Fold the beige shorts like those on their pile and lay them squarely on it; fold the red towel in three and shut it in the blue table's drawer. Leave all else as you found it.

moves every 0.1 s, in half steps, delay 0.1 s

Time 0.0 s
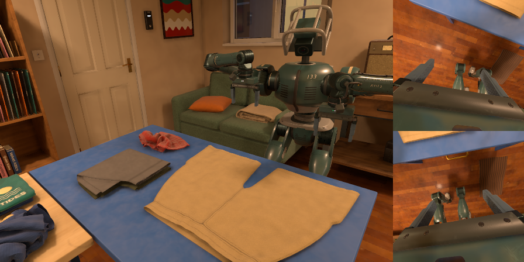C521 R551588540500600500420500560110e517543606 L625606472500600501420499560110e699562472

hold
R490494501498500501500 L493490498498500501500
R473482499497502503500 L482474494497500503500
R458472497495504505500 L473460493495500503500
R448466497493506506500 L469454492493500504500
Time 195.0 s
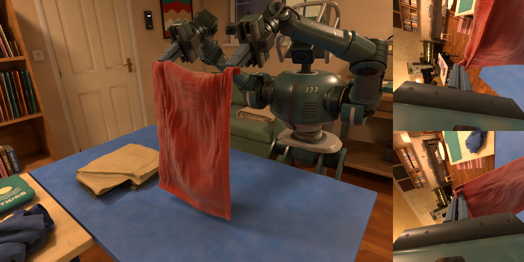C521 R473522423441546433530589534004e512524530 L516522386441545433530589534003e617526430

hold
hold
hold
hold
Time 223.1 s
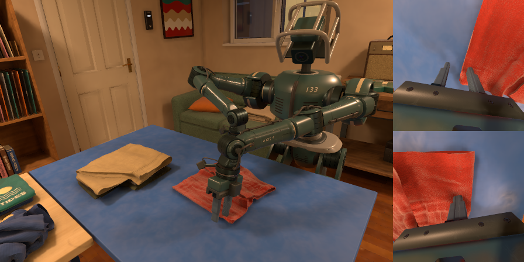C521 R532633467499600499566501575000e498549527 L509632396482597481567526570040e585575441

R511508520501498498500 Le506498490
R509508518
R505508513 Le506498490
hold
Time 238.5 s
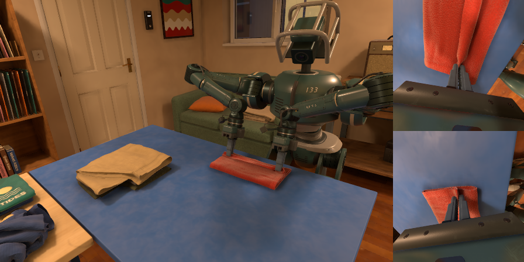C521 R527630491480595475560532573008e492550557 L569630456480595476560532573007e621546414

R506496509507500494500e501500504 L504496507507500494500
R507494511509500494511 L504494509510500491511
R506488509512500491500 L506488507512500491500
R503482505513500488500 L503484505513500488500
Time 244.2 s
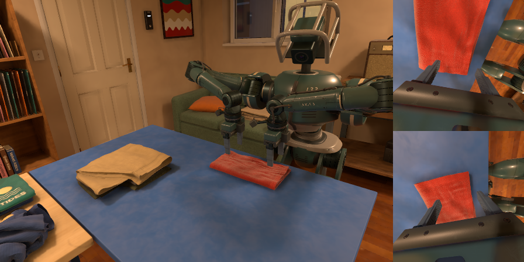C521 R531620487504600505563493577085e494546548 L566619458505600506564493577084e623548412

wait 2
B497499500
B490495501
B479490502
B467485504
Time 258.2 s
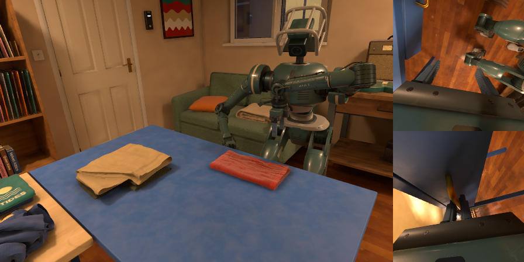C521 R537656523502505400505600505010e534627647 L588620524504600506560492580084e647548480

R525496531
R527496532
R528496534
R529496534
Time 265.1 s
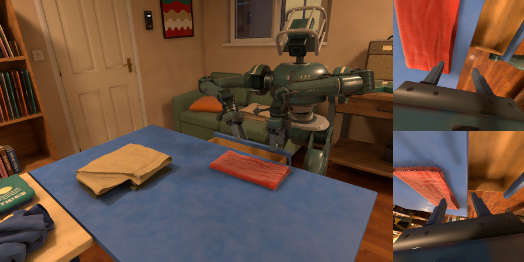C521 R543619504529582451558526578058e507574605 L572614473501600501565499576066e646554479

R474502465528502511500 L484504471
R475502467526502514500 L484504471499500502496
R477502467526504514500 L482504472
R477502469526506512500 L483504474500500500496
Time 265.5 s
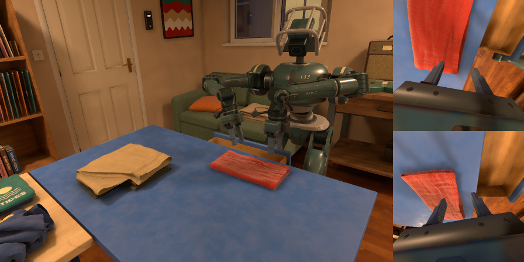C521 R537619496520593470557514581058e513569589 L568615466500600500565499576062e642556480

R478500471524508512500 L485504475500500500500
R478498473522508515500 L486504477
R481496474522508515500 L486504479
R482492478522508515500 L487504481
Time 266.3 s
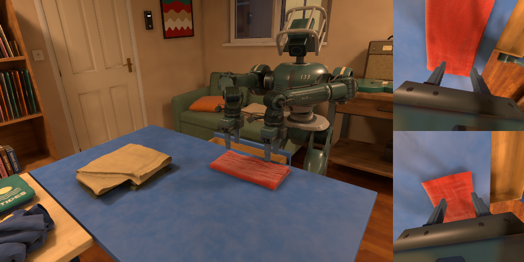C521 R530617486500600500565500576058e533563562 L563617457500600500565500576057e633561484

hold
hold
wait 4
L499500498
R502502499
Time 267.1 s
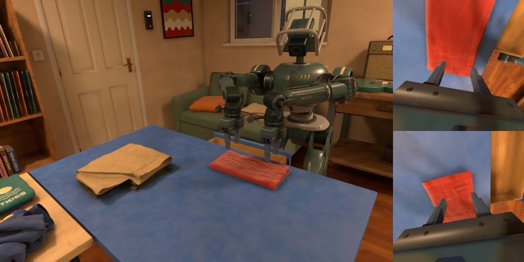C521 R529617486500600500565500576058e534563561 L563617457500600500565500576057e633561484

hold
hold
hold
R496514491 L496514491
R492528484 L492528486
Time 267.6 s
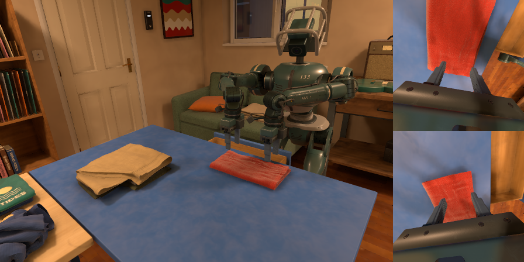C521 R530617486500600500565500576058e534563561 L563617457500600500565500576057e633561484

R492540486 L493540489
R497544495 L497544497e496516501
R500540500 L500540500
R500536500 L500536500
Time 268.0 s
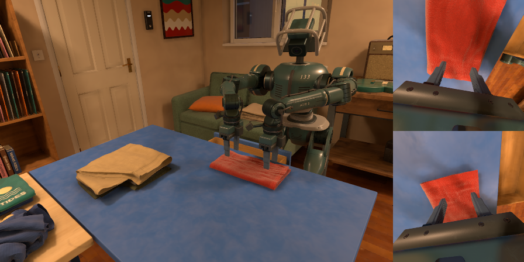C521 R529625484500600500565500576058e536568559 L562625455500600500565500576057e630565485

R500528500 L499530498
R500524500 L499522498
R500518500 L501516502
R500514500 L501514502
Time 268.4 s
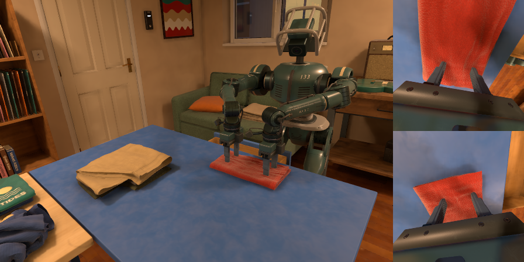C521 R529631484500600500565500576058e536571559 L562631455500600500565500576057e630568485

L500510500
hold
hold
R500506500500500500494 L500506500502500499494
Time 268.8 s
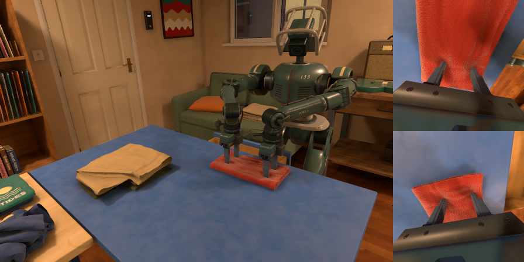C521 R529632484500600500565500576058e536572558 L562632455500600499565500576057e630569485

hold
hold
hold
R498506501502500499493 L500506500500500500494
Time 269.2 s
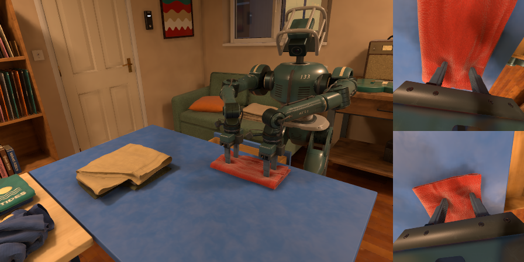C521 R529632484500600499565500576052e536572559 L562632455500600500565500576052e630569485

hold
hold
hold
R500506500500500500494 L500506500500500500494
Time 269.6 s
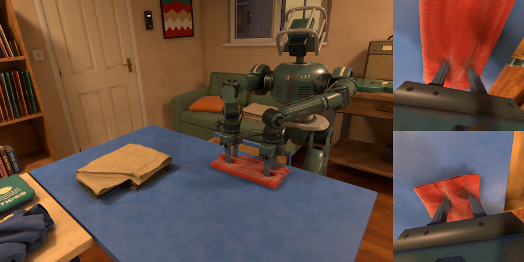C521 R529633484500600500565500576046e536572558 L562632455500600500565500576046e630569484

hold
hold
hold
R498506501500500500494 L500506500500500500493
hold
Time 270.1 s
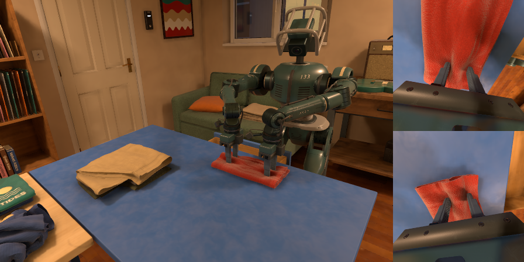C521 R529633484500600500565500576040e536572558 L562632455500600500565500576040e630569484

hold
hold
R500506500501500502494 L501506498499500498494
hold
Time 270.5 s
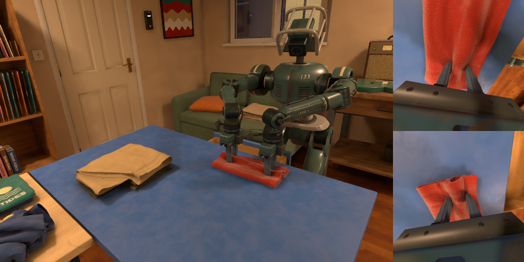C521 R529633484500600500565500576030e536572559 L562632455500600500565500576029e630569484

hold
hold
R498504499502500499493 L499506498500500500493
hold
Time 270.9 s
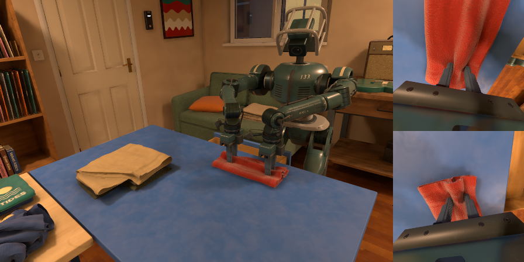C521 R529633484500600500565501576029e536571559 L562632455500600500565500576028e630569484

R500506500
hold
hold
R500506500500500500493 L502508499500500500493
hold
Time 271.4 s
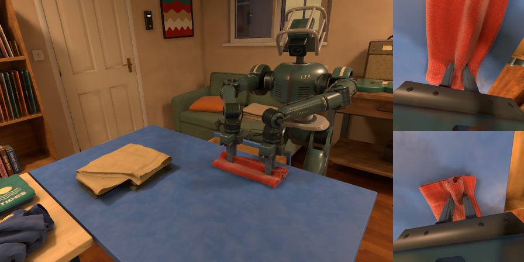C521 R529632484500600500565500576023e536572558 L562632455500600500565500576022e630569484

L499506498
R501506502502500499491 L499506498502500499491
R501506502502500499491 L501508498502500499491
R501508502500500500494 L501508498499498498494
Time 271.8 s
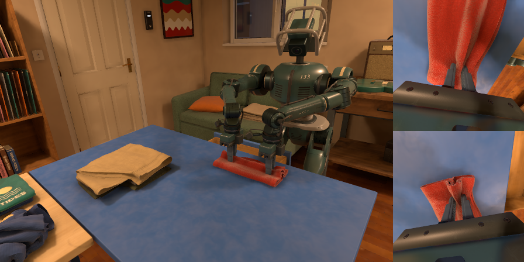C521 R529632484500600500565501576015e536571558 L561632455500600500565500576014e630569484

R498508501500500500494 L502508499499498498494
R498506501502500499494 L502508499500500500494
hold
hold
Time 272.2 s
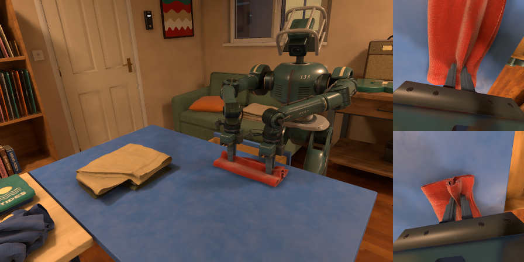C521 R529632484500600500565500576012e536571558 L562632455499600500565500576012e630569484

hold
R499500502 L501500498
R499490502500500500500 L502492499499500498500
R499482504498502501500 L501484502498500501500
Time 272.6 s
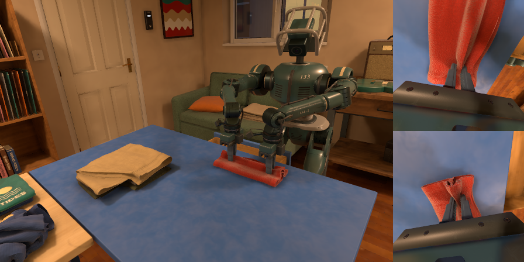C521 R529632484500600500565500576012e536571558 L562631455499600500565500576011e630569484

R499478504 L501478502
R500474506499502502500 L501474504498502501500
R500474508 L502474506498502501500
R499472511 L501472510
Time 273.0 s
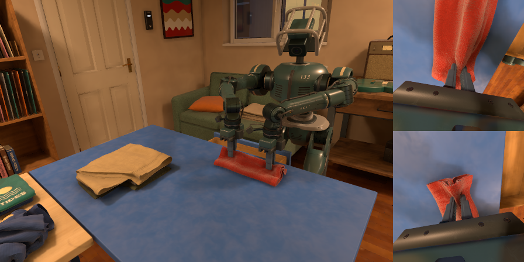C521 R529627485499600499565502576012e534568560 L562627456499600499566501575011e632566484

R499474513498500501500 L501474512498500501500e510474499
R498474517 L502476516497500503500
R499476519499500502500 L500476516
R499478521 L501478518
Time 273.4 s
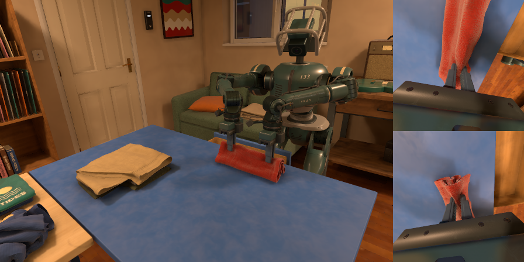C521 R529621488498600497565503576012e530565564 L562621459497600497566504575011e634561483

R497482521499502502500 L501482518498500501500
R497484521 L501486518
R498488517 L500488515
R499494511 L500492508
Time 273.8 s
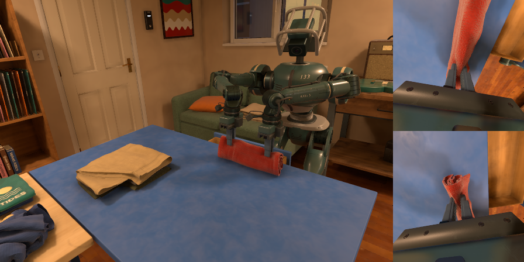C521 R529617492497600496566505575012e526562569 L561618463497600496566505575011e636558482

hold
hold
hold
hold
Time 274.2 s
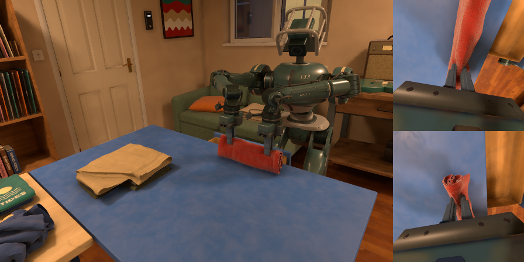C521 R529616493497600496566505575012e525561570 L561616464497600496566505575011e636558483

hold
hold
hold
hold
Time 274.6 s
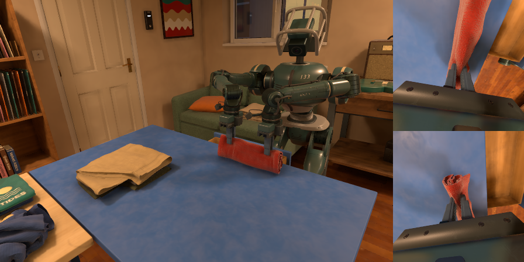C521 R529616493497600496566505575012e525561570 L561616464497600496566505575011e636558483

hold
R499498513 L501498510498500501500
R500494525499500502500 L502494522
R500492531 L504492530
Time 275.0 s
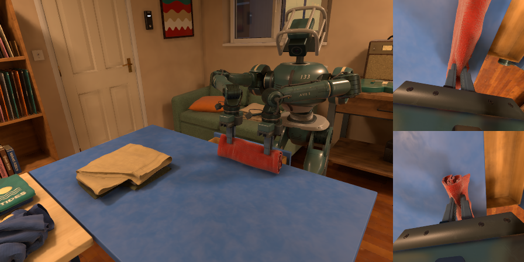C521 R529616494497600496566505575012e525561571 L561616465497600496566505575011e637557482

R500492533499500502500 L504492532499500502500
R501494535e479486539 L505494534497500503500
R502494539499500502500 L505494536
R502496541 L504496538498500501500
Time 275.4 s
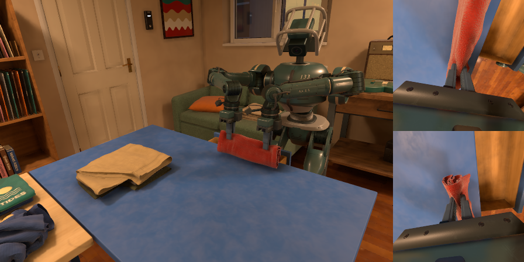C521 R529614502495600495565507575012e520559578 L562614473495600495566507575011e639555482

R503498543499502502500 L504496538
R503498543 L504496540497500503500e507482502
R501498545499500502500 L505498544
R502500547497500503500 L508500546497500503500
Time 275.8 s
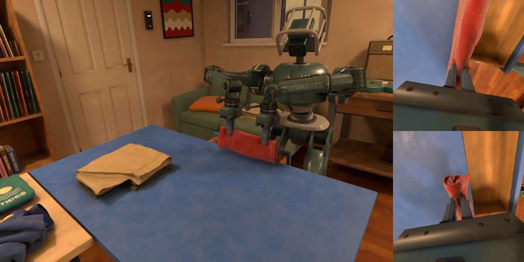C521 R530613511494600493566509575012e515557586 L563614482494600493566509575011e640552482

R502502549 L506502548
R506506554497502503500 L507504550497500503500
R506510556497500505500 L508508554495500503500
R507512558497500505500 L511512557495500503500
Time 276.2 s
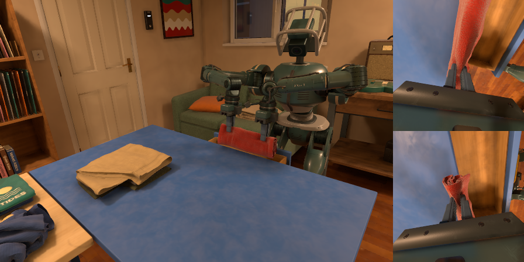C521 R532614522492599491566512574012e511557597 L564614493492599491565512575011e641550482

R507516558497500503500 L510516555e494488508
R504522553497500503500 L507520550497500503500
R500526548497500505500 L505524544495500503500
R498530538495502505500 L503530534493500504500
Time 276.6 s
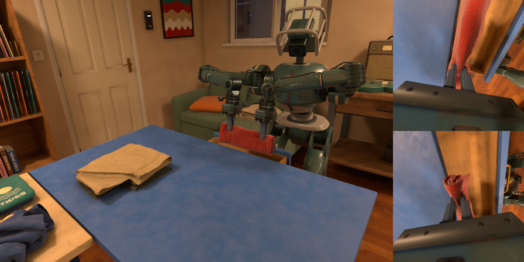C521 R533618534490599488565516574012e508559608 L566618505489599489565515574011e640549483

R495536528495502505500 L498538525493500504500
R493548520496500507500e494514524 L497550519493500506500
R492558517494500508500e496518518 L495558514493500506500
R492560508494500508500e496520509 L495558505491500506500
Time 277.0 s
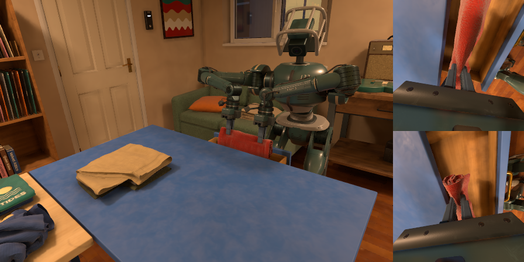C521 R532626539486598484564521574012e507562614 L565627511486598485564521573011e636551485

R490560501494500508500 L494558500491500506500
R485558491492500508500 L491556490491500506500
R484556488492500508500 L488556485493500506500
R487558491497500503500 L490558486497500503500
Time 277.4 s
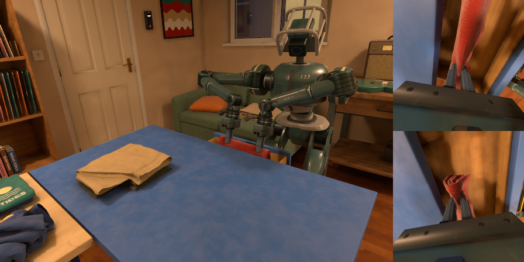C521 R531639539482596479563528572012e506567615 L563639510482596479564528572011e633556485

R493558496504502499500 L498558492501500498500e488530501
R498546501509500494500 L502546499506500492500e488524503
R502532506512500491500 L505532503510500489500
R507522513513500488500 L511520510513500488500
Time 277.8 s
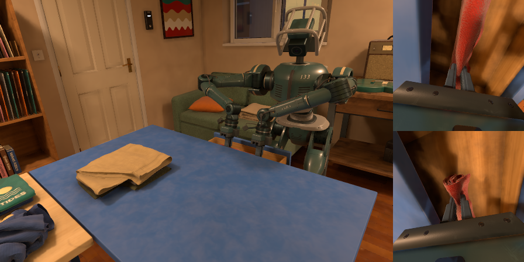C521 R530648538484597481564525573012e506572612 L562649509484597482564525573011e630562485

R513516519515500488500 L519514516513500486500
R516510523515500488500 L522510519513500486500
R519510524515500488500 L522510521515500486500
R516510523515500488500 L522510519515500486500
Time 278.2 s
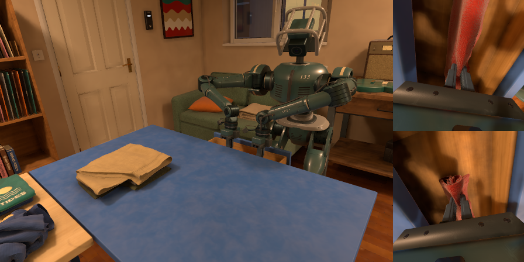C521 R533652541493599491565512575012e506573611 L565652513492599491566512574011e630566485

R516510521515502488500 L519508518515500486500
R513508519515500488500 L517508516513500486500
R513508517516500490500 L516508514513500486500
R513506517514500490500 L516506514512500489500
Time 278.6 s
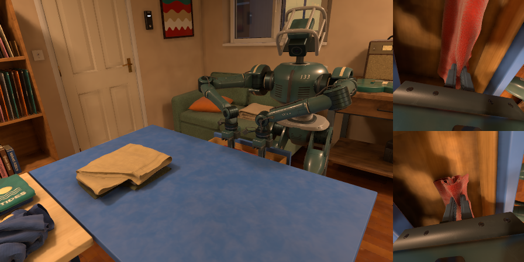C521 R537653546503600502566497575012e507574610 L569654517502600503566497575011e630569484

R512506515512500491500 L516506512512500489500
R510506516512500491500 L516506512512500489500
R510506514512500491500 L513506511512500489500e495506503
R510504514512500491500e502498491 L513504511510500489500e499506502
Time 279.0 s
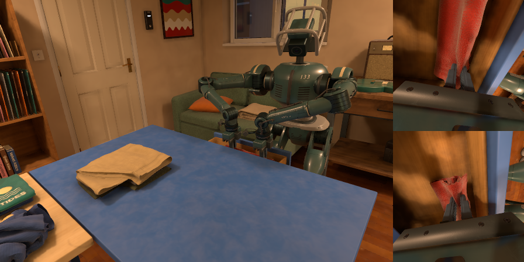C521 R540655549509599510565487574011e507575609 L572655520509599511566486574011e630572484

R507504513510500491500 L511502510508500492500e500510500
R504502507 L508502506505500495500e500506500
hold
R501502504504500499500
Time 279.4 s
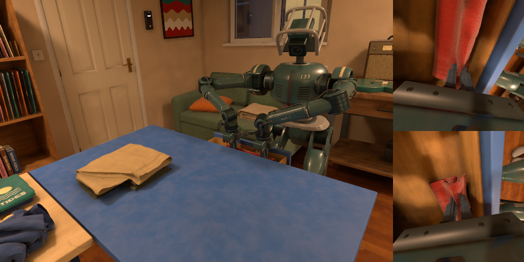C521 R541655551514598514565480574011e507575608 L574655522513598515565480573011e630573484

hold
hold
hold
R498498501504500499500 L502498499503500495500
R498494501507500496500 L502494499506500492500
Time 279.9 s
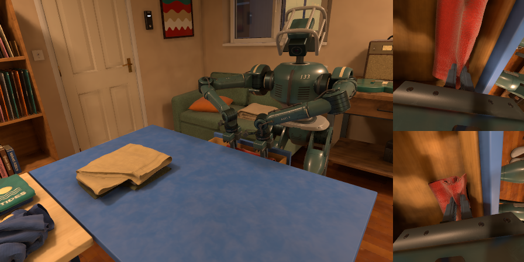C521 R541655551514598515565480573011e507575608 L574655522513598515565480573011e630573484

R498490501509500494500 L502490499508500492500
R499488502508500492500 L502488499508500492500
R499488502510500491500 L502488499508500492500
R498488501511500493500 L502488499508500492500
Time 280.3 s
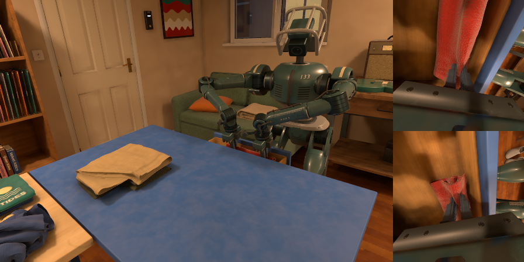C521 R541653551518597519564474572011e507575607 L574653522517596520564473572011e629574485

R500490500509500494500 L502490499508500492500
R500492500507500494500 L502492499506500492500
R499496502505498497500 L502494499
hold
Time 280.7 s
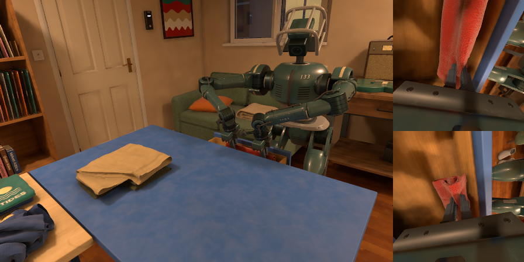C521 R541651551522595523563468571011e507575606 L574651522521595525562467571011e629575485

hold
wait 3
R501508504 L504510501
R504516507 L507518504500500500500
R504522507 L507520504
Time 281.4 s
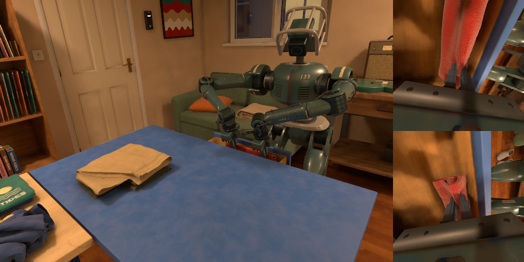C521 R541650551522594525562467571011e507575605 L574650522522594525562466571011e629575485

R502522506501500502500 L505520503498500501500
R498522501499500502500 L502520499
R493520498497500503500 L498520494496500501500
R489518490497500505500 L491520488495500503500
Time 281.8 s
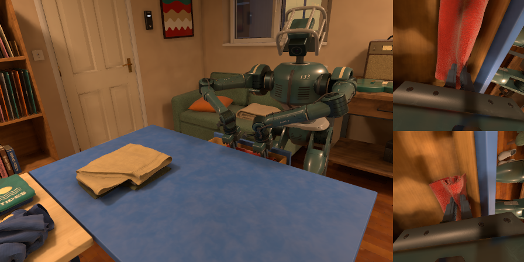C521 R542655552521595524562468571011e507577605 L575655523521595524562468571010e629577485

R484516486496500507500 L487518483493502506500
R483514484494500508500 L487514483491502506500e495496503
R486512487492500508500 L490510484491500506500e495488503
R487508489492500508500 L490506486491500506500e500494500
